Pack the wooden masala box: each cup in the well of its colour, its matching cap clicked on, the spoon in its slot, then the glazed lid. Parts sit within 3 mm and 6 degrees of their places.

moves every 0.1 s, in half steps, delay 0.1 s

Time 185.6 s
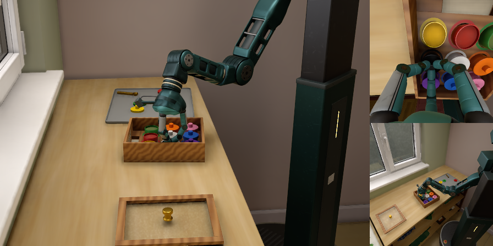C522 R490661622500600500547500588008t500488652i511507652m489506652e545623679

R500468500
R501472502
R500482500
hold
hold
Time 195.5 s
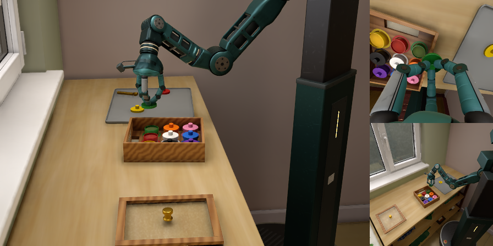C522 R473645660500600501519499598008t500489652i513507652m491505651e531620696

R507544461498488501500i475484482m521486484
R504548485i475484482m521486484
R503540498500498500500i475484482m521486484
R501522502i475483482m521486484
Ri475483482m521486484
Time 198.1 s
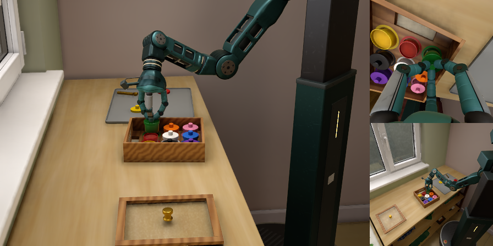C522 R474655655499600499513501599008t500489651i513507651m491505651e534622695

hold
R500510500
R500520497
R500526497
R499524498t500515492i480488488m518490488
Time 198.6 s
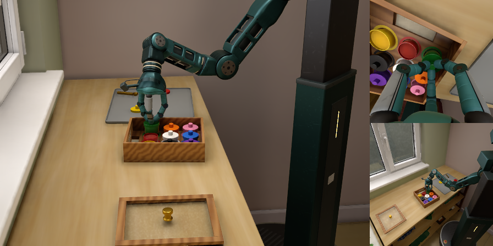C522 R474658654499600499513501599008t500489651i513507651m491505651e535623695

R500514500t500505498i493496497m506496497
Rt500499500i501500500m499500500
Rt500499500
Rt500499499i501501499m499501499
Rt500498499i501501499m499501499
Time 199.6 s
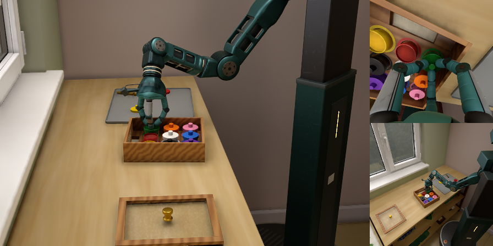C522 R474661654499600499513501599019t500483652i517510652m486508651e536623695

R500496500t500498501i500500501
R500496500m498501501
hold
R501496502
R501484504
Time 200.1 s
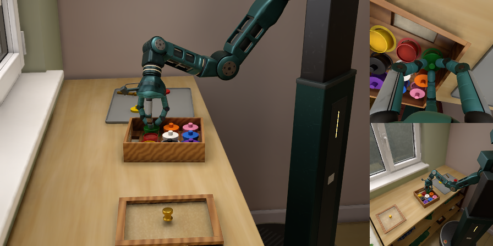C522 R474660654499600499513501599022t500481653i517510653m484509652e535623695

R500472514500504500500t500498500i502501500m498501500
R501462540500510500500
R505464570500516500500
R506472593500522500500
R507482605500526500500
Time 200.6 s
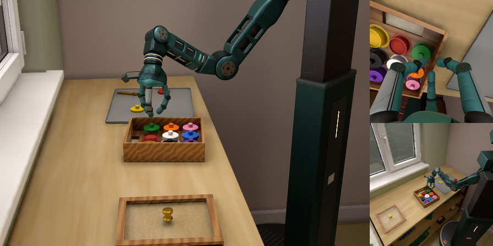C522 R475651667498600499524501597026t500479653i518511653m482511652e536625701

R507490607502526499500
R507496607500526497500
R507500605500526497500
R507500607502526499500
R507500607502526499500
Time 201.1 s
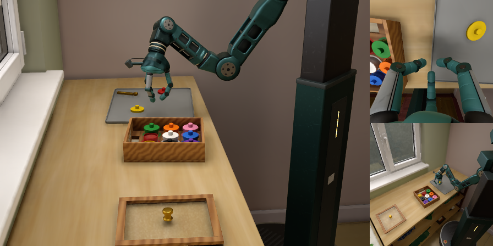C522 R476650696499600499547501588026t500479653i519511653m482511652e540629713

R507500607500526500500
R507500607500526500500
R507500607502526499500
R506500606502526499500
R506500606502526499500
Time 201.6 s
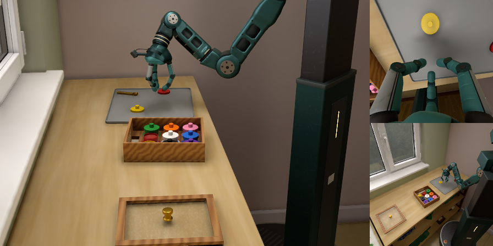C522 R478650725499600499567501574026t500479653i519511653m482511652e543630725

R507500607502526499500
R507500607502526499500
R507502607503526500500
R507506607503526500500
R507514605500524500500
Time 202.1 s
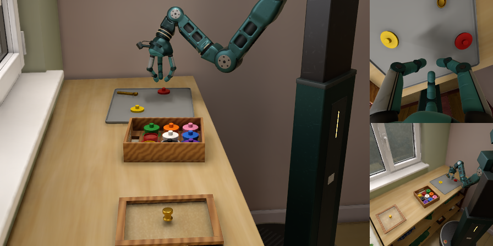C522 R479651753500600500583500556026t500479653i519511653m482511652e544628737

R505520601500524500500
R506534589502522499500
R504548573502518499500
R503548542
R501540516501504502500
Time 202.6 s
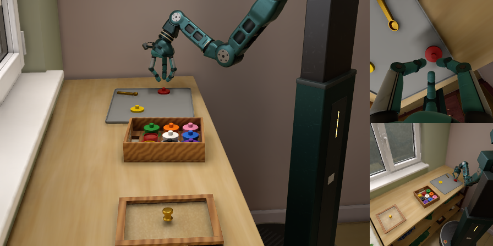C522 R480660774501600499591500542026t500479653i519511653m482511652e545626745

R501524502
hold
R500500500
hold
R500502500
R499512498
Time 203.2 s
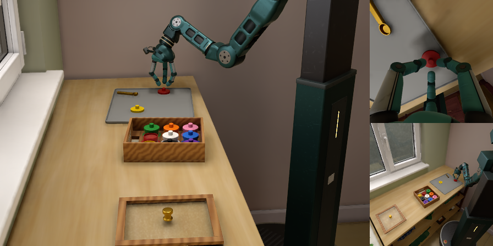C522 R481663775500600500591500541026t500479653i519511653m482511652e546627744

R499522498
R499528498
R499526498
R500516500
hold
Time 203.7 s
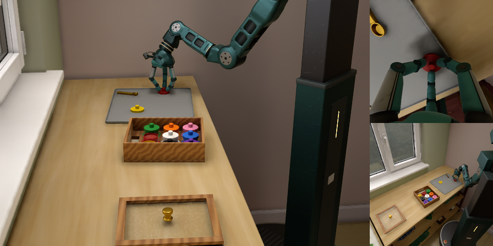C522 R480669774500600500591500541026t500479653i518511652m482511652e547628743

R500502500
Rt500503500i498499500m502499500
Rt500505500i496498500m504498500
Rt500505500
Rt500505500i496498500m504498500
Rt500505500i496498500m504498500
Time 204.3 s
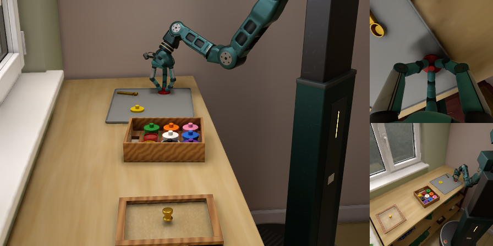C522 R480669774500600500591500541017t500484653i515508652m485509652e547628743

Rt500505500i496498500m504498500
Rt500505500i496498500m499500500
Rt500504498i495497497m505497497
Rt500511493i485491490m516491490
Rt500518488i477487483m525486483
R500498500t500519488i475486482m526485482
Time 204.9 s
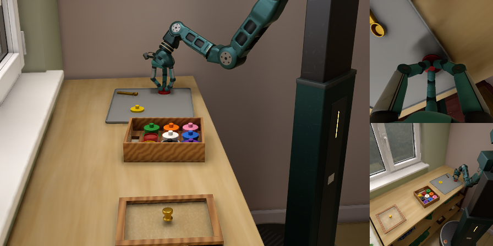C522 R480669774500600500591500541009t500489652i511506652m487507652e548628743

R500484500
R499466498
R499448488500498500500
R498438477500494500500i476487483
R498438455500490500500
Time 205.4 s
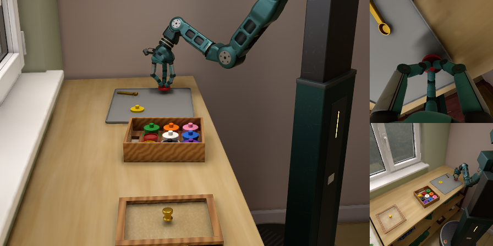C522 R480661773500600500591500542008t500490651i511506651m487507651e546626743

R496444435500488500500
R495458416499484498500
R495470401499482498500
R496482396500480500500
R494490394500480500500
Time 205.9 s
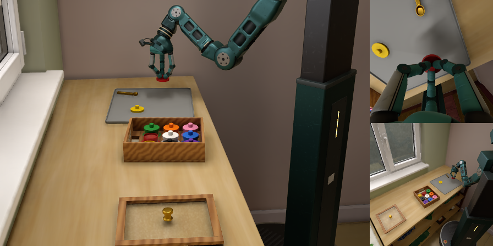C522 R479649752500600500584500554008t500490651i511506651m487507651e543628735

R493496393499480498500
R493500393499480498500
R493500395500480500500i476487483
R494500394498480501500t500517490i475487483
R493500393498478501500i475488483
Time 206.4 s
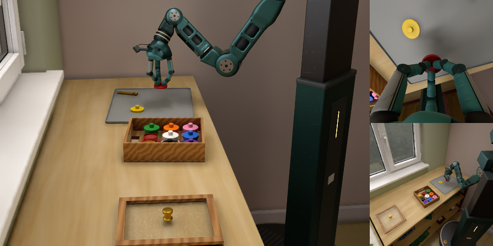C522 R478648724500600501573500569008t500490651i511506651m487507651e543630723

R493500393499478498500i475488483
R494500394499480498500i475488483
R494500394498480501500i475488483
R493500393498480501500i475488483m526486482
R493498393498480501500i475488483
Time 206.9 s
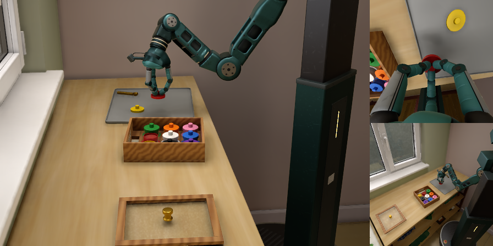C522 R477649695500600500558500581008t500490651i511506651m487507651e540629711

R494498394500480500500i475488483m526486482
R494500394500478500500i475488483m526486482
R494502394498478501500i475488483m526486482
R493502393498480501500i475488483m526486482
R494502394497480500500i475488483m526486482
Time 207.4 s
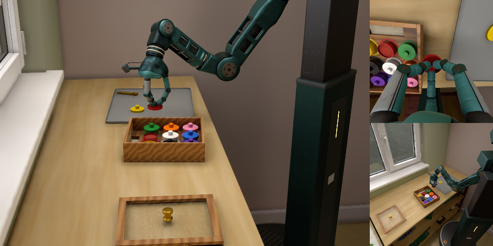C522 R475649667500600501541499591008t500490651i511506651m487507651e536624698

R494506394497480500500i475488483m526486482
R495514401498482501500i475488483m526486482
R495520413500484500500i475489483m526486482
R496526442500488500500i475489483m526486482
R498526470498492501500i475489483m526486482
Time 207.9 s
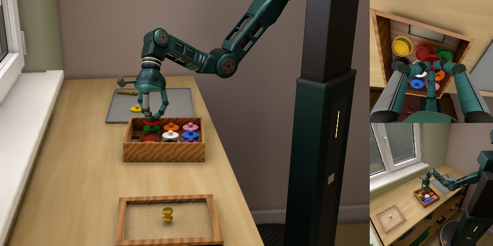C522 R474652641501600501526499597008t500490651i511506651m487507651e533618686

R500518490i475489483m526486482
R500506500498500501500i475489483m526486482
Ri475489483m526486482
Ri475489483m526486482
R500502500i475489483m526486482
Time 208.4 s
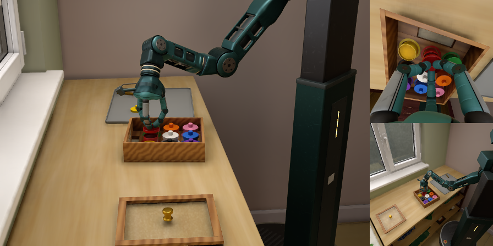C522 R474655639500600500524500597008t500490651i511506651m487507651e533618686

R498512497499500498500t499517490i474489483m526486482
R495522496500500497500t499517490i474489483m527486482
R496526498500500497500t499517490i474489483m527486482
R499526498t499517490i474489483m527486482
R500528500t499517490i474489482m526486482
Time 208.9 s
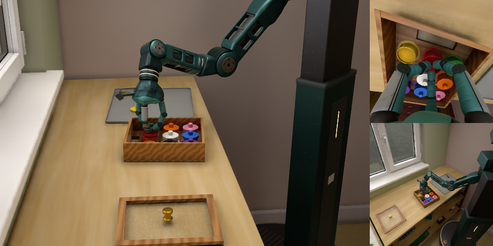C522 R473660638502600500524500597008t500490651i511506651m487507652e533618686

R500526500t499517490i474489482m526486482
R500526500t499517490i474490483m526486482
R500524500t500518489
R500516500
R500506500
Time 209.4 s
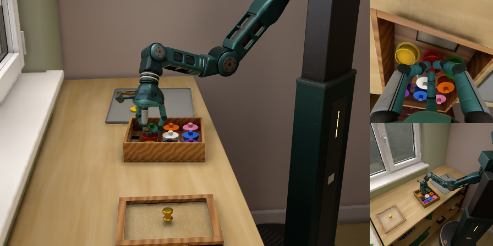C522 R473661638501600499524500597008t500490651i511506651m487507651e533618686

R500490500
R501474502
R500466500
R501472502
R501484502
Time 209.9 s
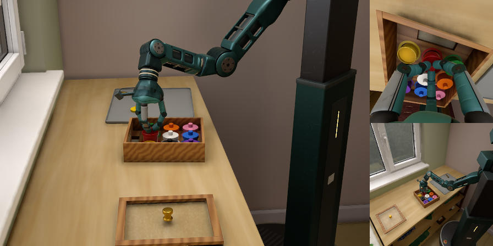C522 R473657638502600500524500597008t500490651i511506651m487507651e532617685

hold
hold
R497512500500500497500
R496522498501500494500
R499526498
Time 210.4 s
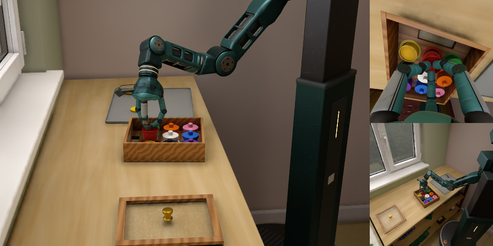C522 R473657638503600500524499597008t500490651i511506651m487507651e531616685

R500522500t500514492i481489488m520489488
R500514500t500505498i493496497m507496497
Rt500499500i501500500m499500500
Rt500499500
Rt500498499i501501499m499501499
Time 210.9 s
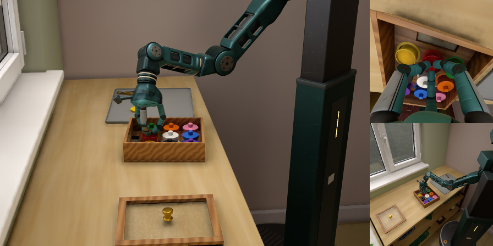C522 R473661638504600500524499597011t500488652i512507652m486508652e531616685

Rt500498499i502501499m499501499
Rt500497500i503502500m498501500
Rm498501500
Ri501501500
hold
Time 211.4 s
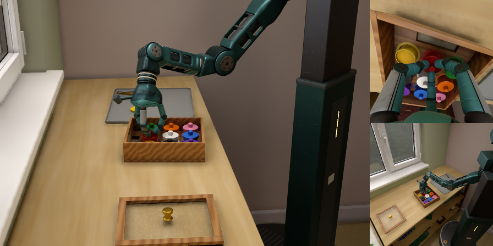C522 R473661638504600500524499597018t500485651i515509651m483510652e532616685

R500498500t500498500m501500500
R500496500t500497501i501501501
R500494500t500497501
Rt500497501m500500501
R501496502
